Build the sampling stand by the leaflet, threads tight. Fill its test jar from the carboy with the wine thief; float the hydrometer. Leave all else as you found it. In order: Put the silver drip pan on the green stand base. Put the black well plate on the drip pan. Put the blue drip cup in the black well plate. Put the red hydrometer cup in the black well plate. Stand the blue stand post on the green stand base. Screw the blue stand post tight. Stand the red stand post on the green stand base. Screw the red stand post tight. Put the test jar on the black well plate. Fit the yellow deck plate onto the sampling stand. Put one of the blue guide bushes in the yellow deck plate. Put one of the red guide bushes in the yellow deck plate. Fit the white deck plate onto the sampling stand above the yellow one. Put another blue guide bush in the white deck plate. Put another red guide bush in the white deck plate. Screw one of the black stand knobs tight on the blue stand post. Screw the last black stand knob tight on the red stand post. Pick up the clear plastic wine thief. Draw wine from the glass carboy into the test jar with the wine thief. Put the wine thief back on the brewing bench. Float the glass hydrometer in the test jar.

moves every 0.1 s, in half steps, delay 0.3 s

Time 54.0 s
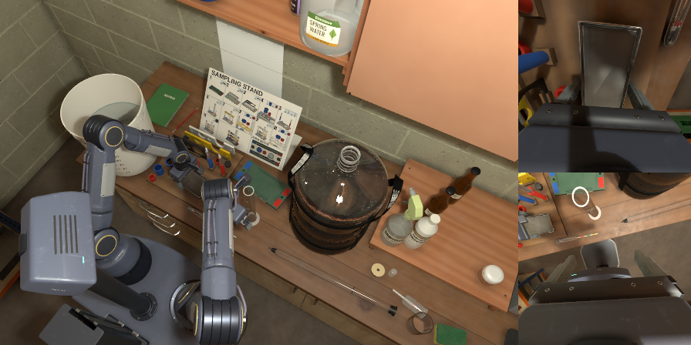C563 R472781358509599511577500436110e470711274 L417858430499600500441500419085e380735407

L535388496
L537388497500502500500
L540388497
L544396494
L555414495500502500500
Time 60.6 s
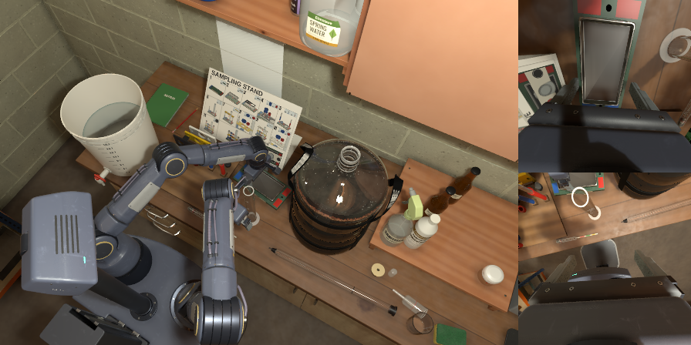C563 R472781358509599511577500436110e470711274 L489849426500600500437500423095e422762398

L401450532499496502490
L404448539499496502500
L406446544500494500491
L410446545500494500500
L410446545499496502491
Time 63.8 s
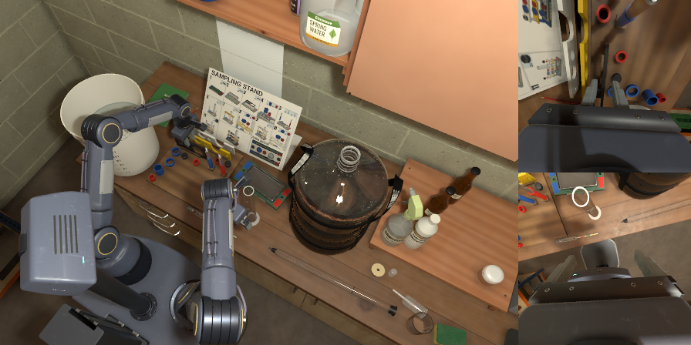C563 R472781358509599511577500436110e470711274 L420838463499600500449500414026e376740412

L498512499
hold
hold
hold
hold
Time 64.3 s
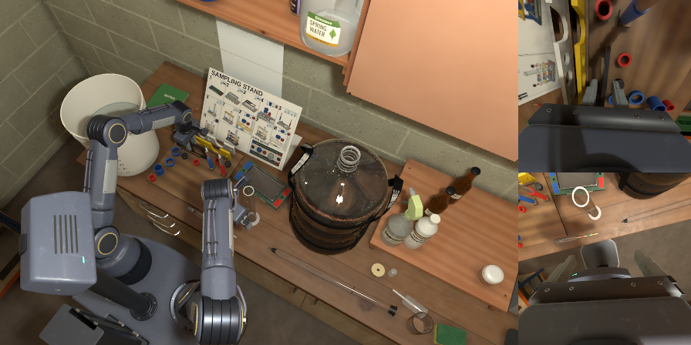C563 R472781358509599511577500436110e470712274 L420846463500600500449500414022e378743414

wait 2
L501466498
L507436497502500497500
L532420490515506484500
L558422482526514469500
L580424478536520459500
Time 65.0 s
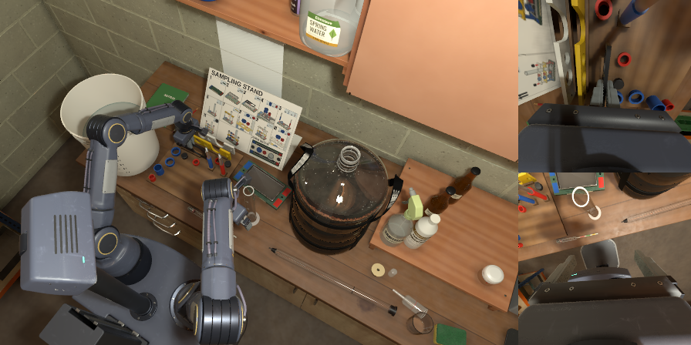C563 R472781358509599511577500436110e470712274 L420844463500600500449500414005e377742413

L594428474543524451500
L594432474543524451500
L589434476543524451500
L577440480547528459500
L562446485552530467500
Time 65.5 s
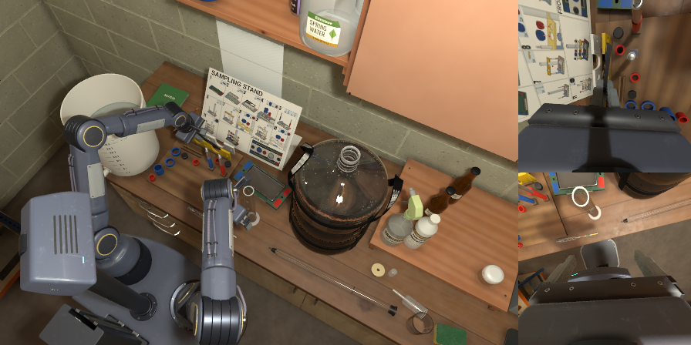C563 R472781358509599511577500436110e470712274 L438823459531592524444538427005e368728402

L548456488555532476500
R499500502500504500489 L538466489559534485500
R498508529501522503500 L534478484560534488500e542502498
R499518561500544504473 L533488474557530484500e543512511
R499526592498562506500 L536504461537510479500e561518508
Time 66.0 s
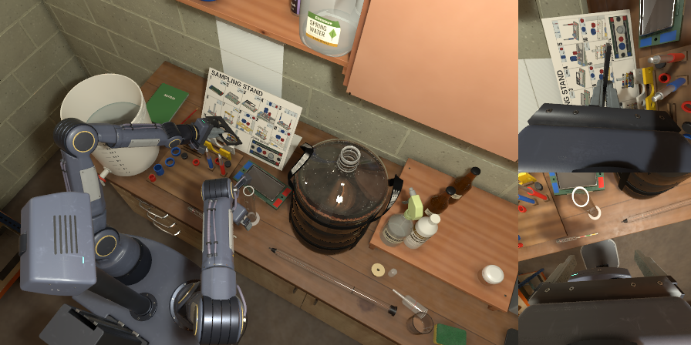C563 R472781358509599511577500436110e470712274 L457808454569558544450582471005e368722395

R499530606500574507473 L538514448514486471500e578522500
R499532610500580507500 L539524435503472466500
R496532611500580507481 L538534425498468466500
R496532611501580506500 L540540419494468465500
R497534614503582507481 L538540418494470465500
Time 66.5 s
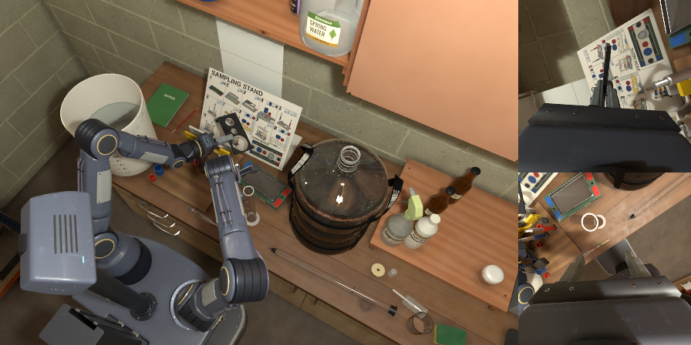C563 R472786377508600505541502409069e485715298 L468807445582525551464593512005e384725395

R497532614502582508500 L530534429497474472500
R498532612502578508490e484556608 L523526446498480477500
R498530586501560506500e485550583 L515516465498486485500
R498528556501542503500e487536554 L508510477499492490500
R497524527502522501500 L504504486499496494500
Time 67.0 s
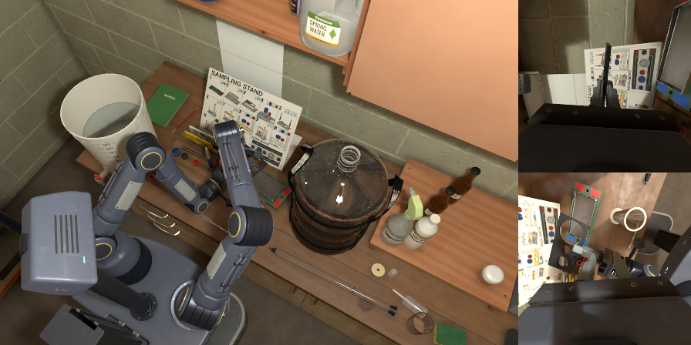C563 R472796408503600500466501406033e486726332 L478817425569505572491600502005e413741392

R498520506503506499500 L503500492499498497500
R500514500
L498498499
R498500499
hold
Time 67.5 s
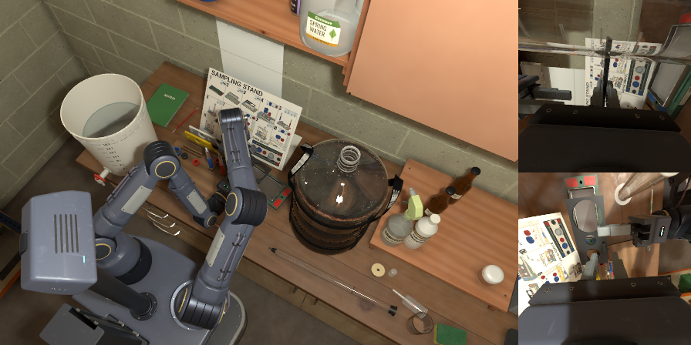C563 R472804422500600499436499423025e483734346 L480820419563500577500600500005e421747389

hold
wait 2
R499514497
R499528497
R499540497
R499546497
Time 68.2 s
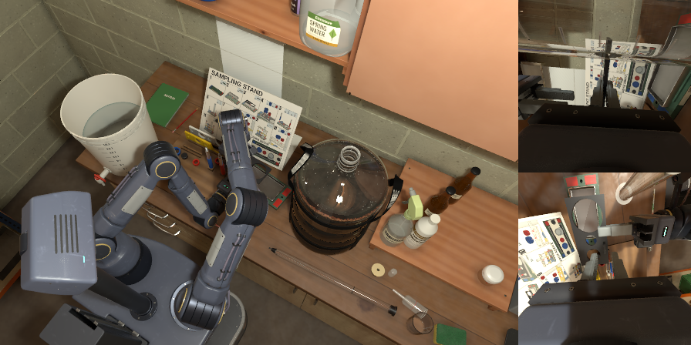C563 R472805422500600500437500423025e484735346 L480820419563500577500600500005e420747389

R499542497
R499530497500500500475
R498514499
hold
hold
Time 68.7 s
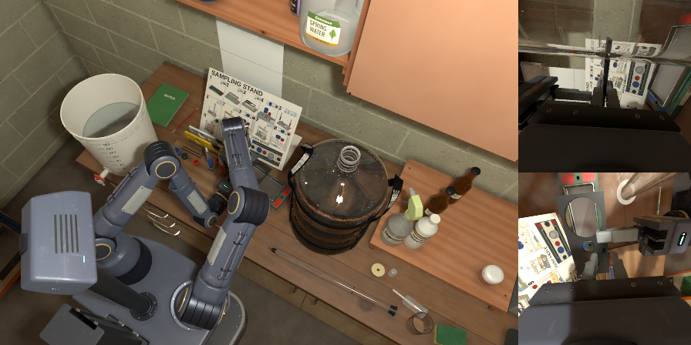C563 R472815422500600500437500423025e485737347 L480820419563500577500600500005e420747389

hold
hold
hold
hold
hold
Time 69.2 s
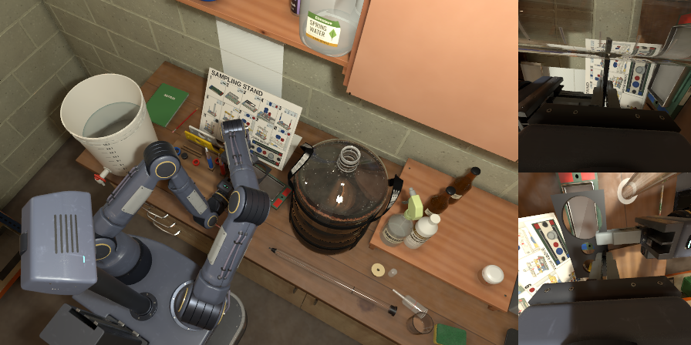C563 R472817422500600500437500423005e485737348 L480820419563500577500600500005e421747389

hold
L498498499500500500517
hold
hold
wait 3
L484500480
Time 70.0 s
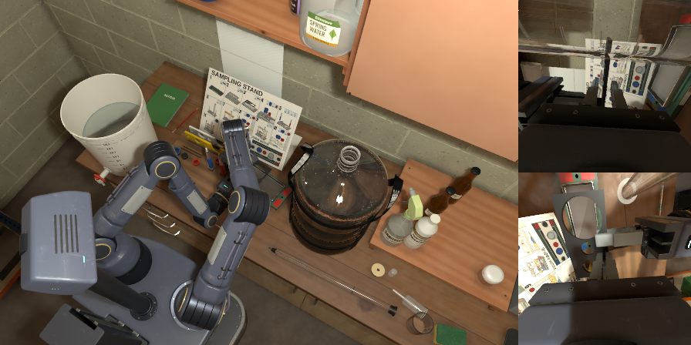C563 R472817422500600500437500423005e485737348 L480820419563500578500600500022e420747389

L458502447e506504494
R506498506 L451512443503510514500
R516498520 L467526470505524536500
R526522519 L483538494506534554503
R532564501e524530511 L487544501508538559500
R537594486e533534507 L486546503508538562505
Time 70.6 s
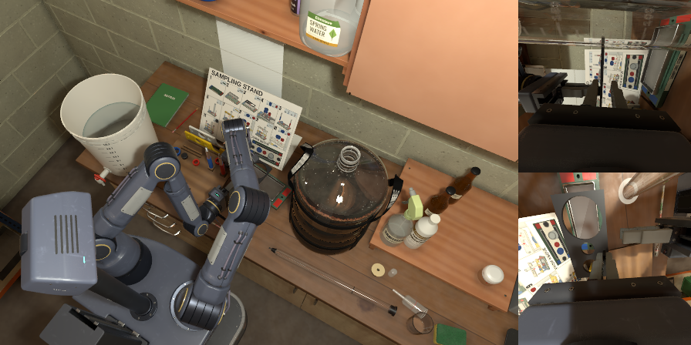C563 R473817423500600500437500423005e485738348 L473822410567504574492600502022e421747388

R539602480e532536506 L483546504508538562500
R530590483e525536509 L475546506508538562500
R515570491 L466544509506538561500
R506550494 L454540513503536559504
R499532497 L440538516498530556500
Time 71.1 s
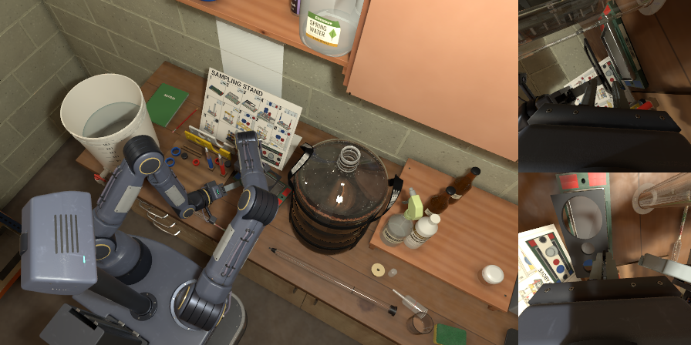C563 R483838422500600500437500423005e491746351 L469835411577541549443580521027e411735387

R499518497 L426536520493524552500e445480520
R498510499 L411534524490520550500e434488534
L401530525486518548503
L389526529486518548500
L386524530486518548500
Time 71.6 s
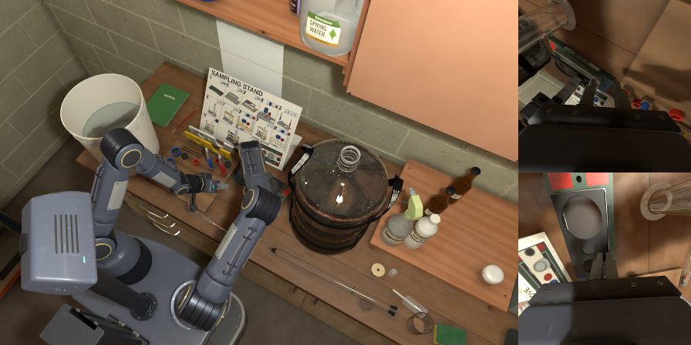C563 R484849422500600500437500423005e493752354 L454846416556577529420543542031e399727387

R501498498 L385522532484518547500
L393516531484516547504e463516533
R499498497 L401510530486516548500
L413502525486526545500
L423492525483542539500e465530537
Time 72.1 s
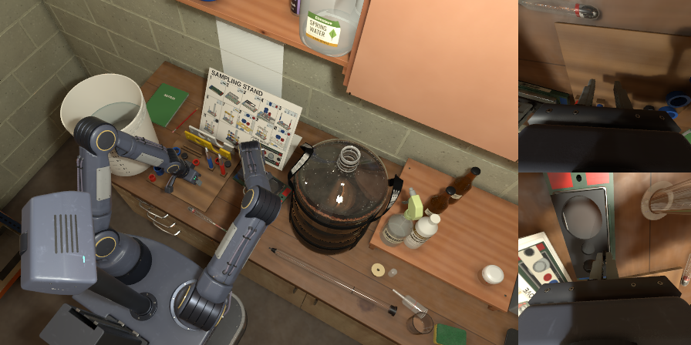C563 R484849422500600500437500423005e493752354 L423853426520598510416511553038e378728399

L438486523482548531504e458532537
L458484518485542524500e460532534
L475484510487534518500e447544542
L477486509489530517500e425566555
L477488509490528515500e419586557
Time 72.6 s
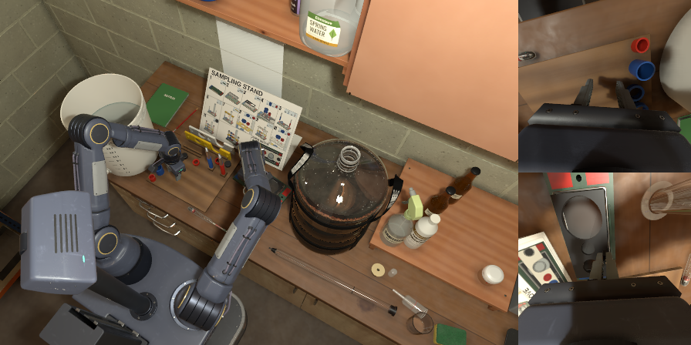C563 R484849422500600500437500423005e493752354 L403852433484599497438493578042e370733407

L483486508491524514500e422602552
L486486508493522512503e425632552
L489488507495518508500e436652545
L491490506496512507500e451650533
L498500499500500500500e502502501
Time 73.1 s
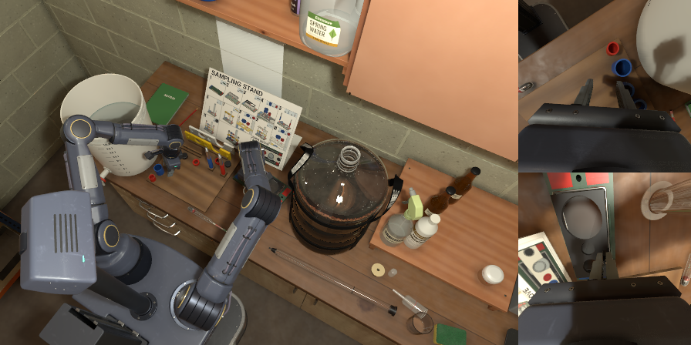C563 R484849422500600500437500423005e493752354 L397848437469595494462494592042e351752420

L502492504
hold
hold
hold
L500498496501496498500
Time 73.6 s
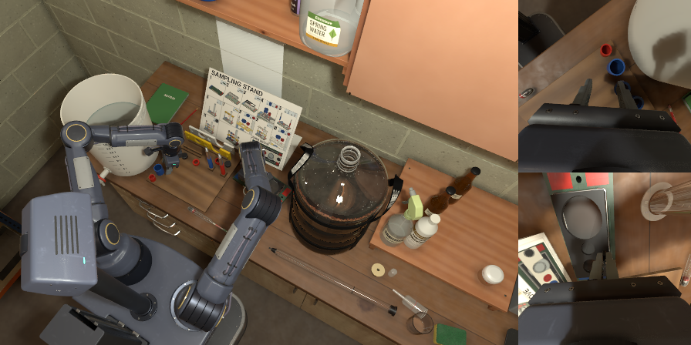C563 R484849422500600500437500423005e493752354 L397845438467594495468494594045e343767424

L505486484503474492500
L511470471505446484500
L515458462509424475500e455470474
L517454459510412473500e444464465
L516462460512402481500e459458464
L512474463511400493500e481454469
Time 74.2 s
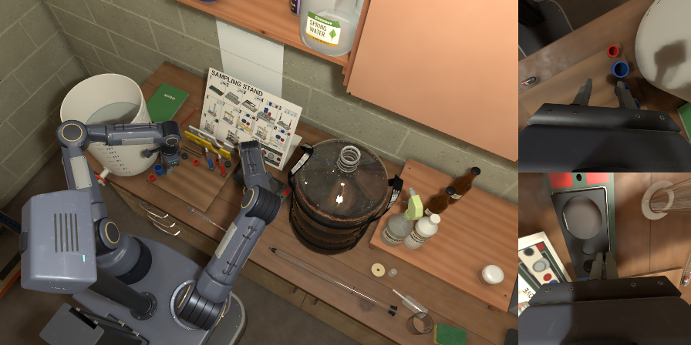C563 R484849422500600500437500423005e493752354 L398842435474596491448494585045e340763422

L510482466510400499500e494452472
L506488468511398502500e501452472
L504490472511400502500
L502490475510400499500
L499492478507398500500
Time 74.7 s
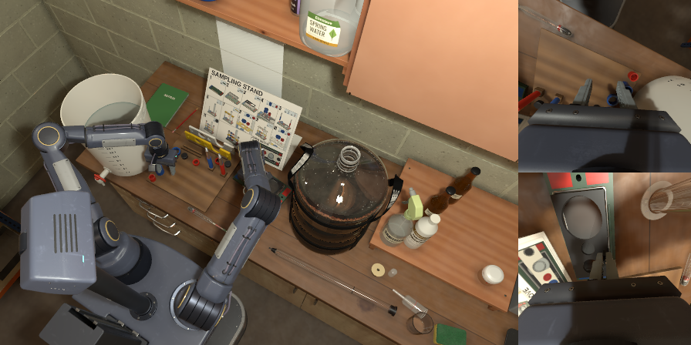C563 R484849422500600500437500423005e493752354 L401834426497600491401498512045e330751413

L499494483506398499500e511462471
L498494489503398495500e504468472
L494494494501398491500e499468468
L492496497499398490500e499468468
L492498502499398487500
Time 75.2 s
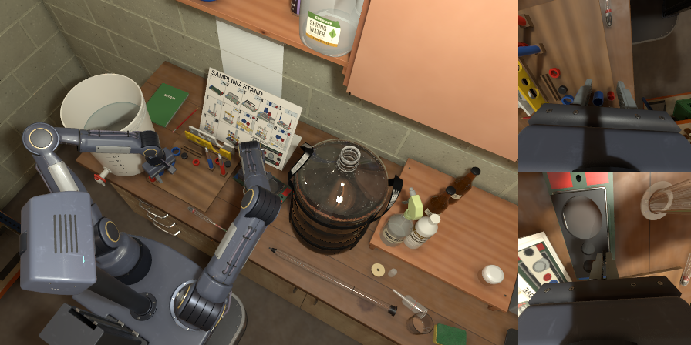C563 R484849422500600500437500423005e493752354 L401832420501600499433500426045e333738404

L490500508499400487500
L487502513500400488500
L483506520504400490500
L476508527507400493500e514482485
L471512534510400492500e516488494
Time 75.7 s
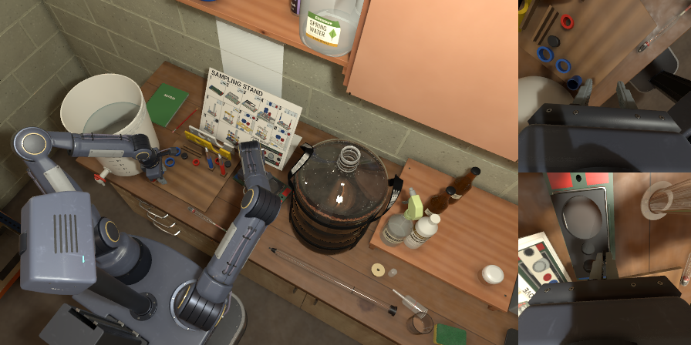C563 R484849422500600500437500423005e493752354 L399832421510599505524502403045e333729394

L468516539511400493500e522494502
L465518540513402494500e526500512
L465520540515406495500e527506522
L474528533509432496500
L486534522506464499500
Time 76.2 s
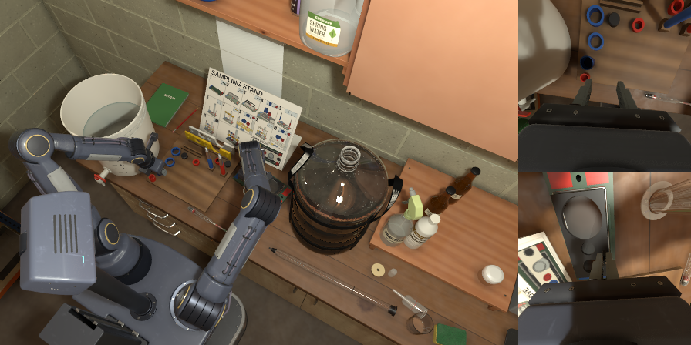C563 R484849422500600500437500423005e493752354 L392835429506598521593502464045e338724391

L493530512
R499498497 L497522505
L499512502
L500504500500500500500
hold
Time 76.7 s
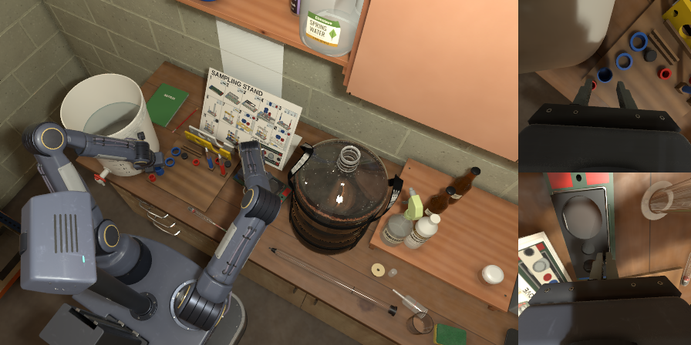C563 R484849422500600500437500423005e493752354 L387843437496596529599500515045e343727398

L499500497
hold
hold
hold
R500502496
R502506497
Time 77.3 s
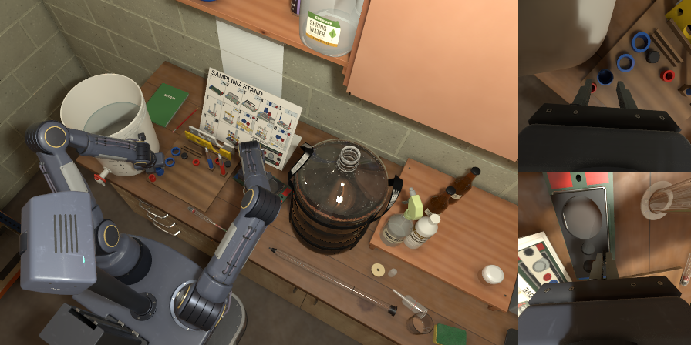C563 R484849422500600500437500423005e493752354 L386845438496596529599500515045e343729399

R502508497
R501508498
R499510497
R499512497
R499514497
R499518497
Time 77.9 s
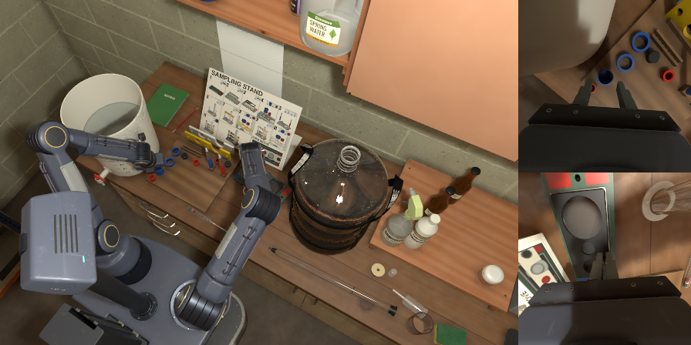C563 R484851422500600500437500423005e493753354 L386845438496596529599500515045e343729399

R499518497
R498514499
hold
hold
R498504499
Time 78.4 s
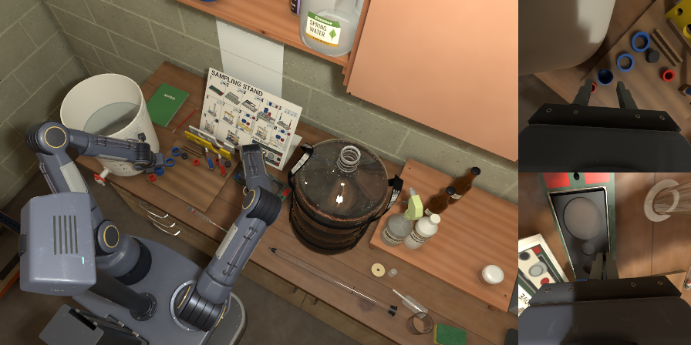C563 R484852422499600501437500423005e493754354 L386845438496596529599500515045e343729400

R499496497
hold
R499498497
R502498497
R502500497
R501504498
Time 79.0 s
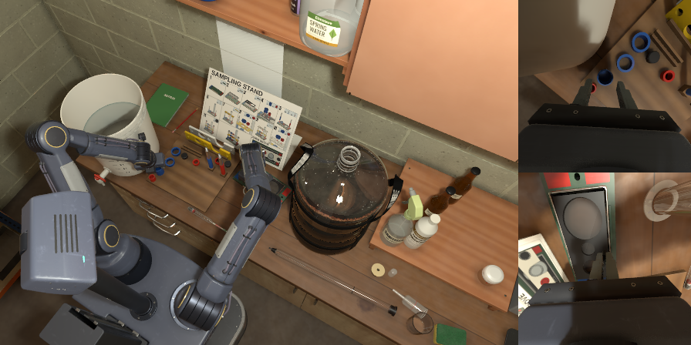C563 R484852422500600500437500423005e493753355 L386845438496596529599500515045e343729400

R498508499
R498508499
R498508496
R499508497 L501498498
R499506497
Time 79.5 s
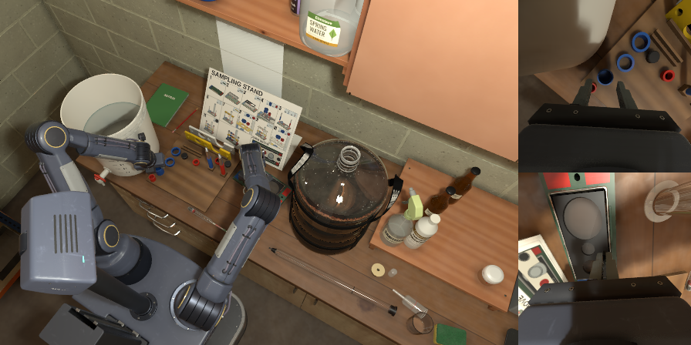C563 R485853422501600499437500423005e492754355 L386845438496596529599500515045e343729399

hold
hold
R499502497498500499500
R497502498496500495500
R496500500498500496500
R498498499
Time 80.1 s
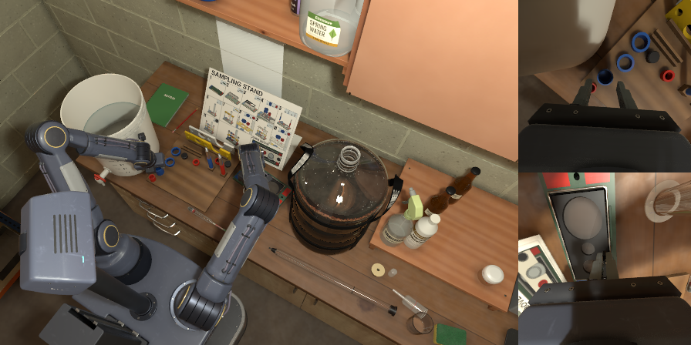C563 R484854422502600499437500423005e492754356 L386845438496596529599500515045e343729399

hold
hold
hold
L498510503
L499524509
L498534511
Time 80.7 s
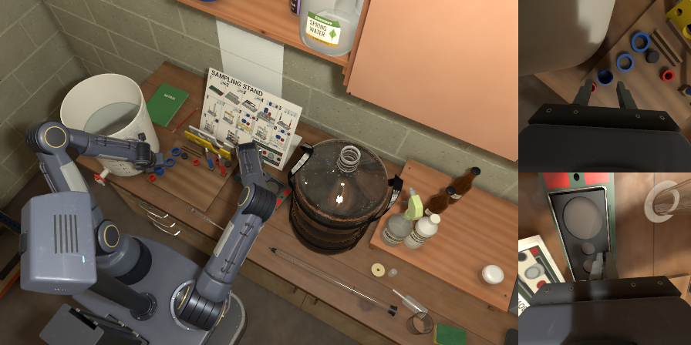C563 R484854422504600497437500423005e490755357 L387845438496596529599500515045e343729399

L498538511
L499534509
L498526506500500500460
L499512502501500498460
L500502500503500499460
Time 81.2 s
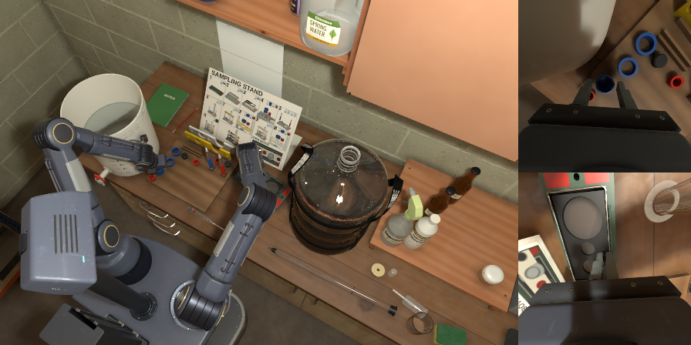C563 R484854422504600497437500423005e490754357 L386853441496596528599500515045e345733405

hold
L499498497500500500500
L499498497500500500466
L501498498500500500500
hold
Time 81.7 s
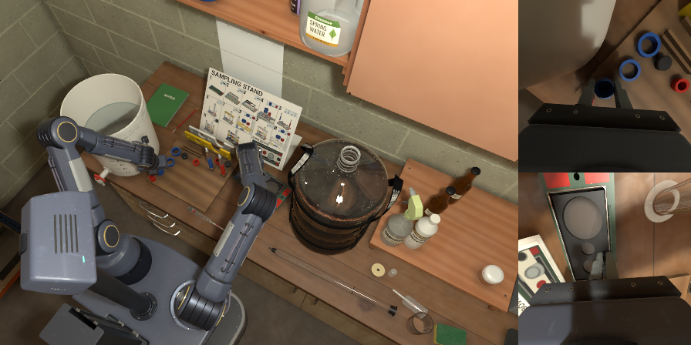C563 R484854422504600497437500423005e490754357 L386856442496596529599500515034e346736407

hold
hold
hold
R499498497500500500517
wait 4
L499498497
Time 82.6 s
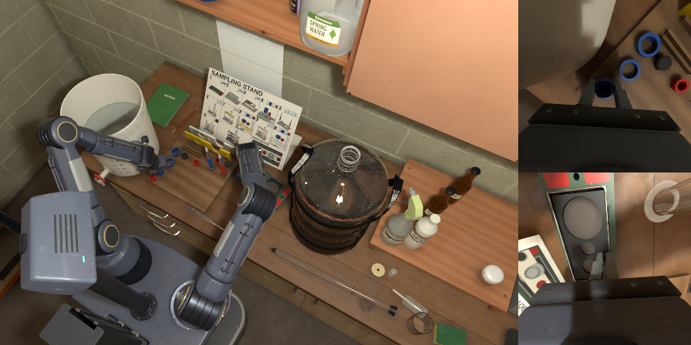C563 R484854422504600497437500423005e490754357 L386856442496596529599500515033e346736407

R503474495501498498500 L501482498
R506428490503494495500 L504452498
R515394481506486490507e502436456 L515422495
R525388468508476484500 L533406493500502500500
R533392462508470479513 L548400492500504500500e495466459
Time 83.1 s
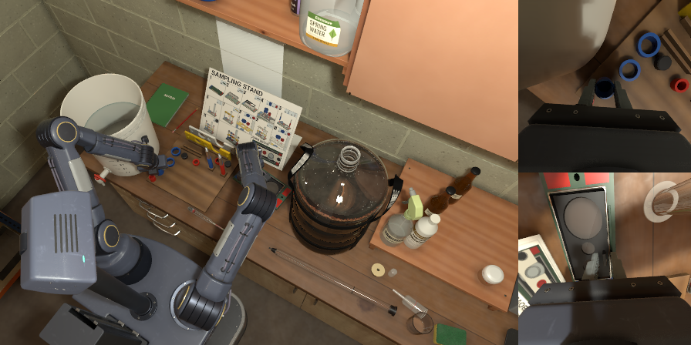C563 R484852422505600497437500422022e490753356 L386854442496596529599500515033e346735406

R535392460511468479500 L551398494500504500500e496474465
R533394462511468479505 L553402495500504500500
R535390460509468478500 L558402494500504500500
R535390460509468478506 L565416491500504500500
R533394459510470480500 L576436491500504500500
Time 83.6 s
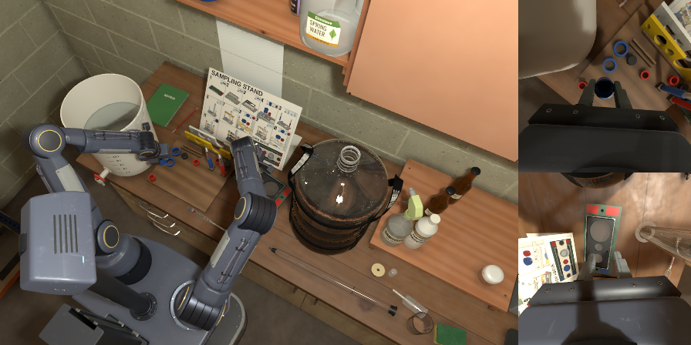C563 R491823414519598508457516411035e489732339 L395830441497596529599500513033e344724394

R531400455510470480505 L588460492500504500500
R529400450511470479500 L604478490500504500500
R524408439508466477509 L609490488502504501500e572532550
R522412428503458469500 L616492488500504500500
R517422421500456467510 L611494490501504498500
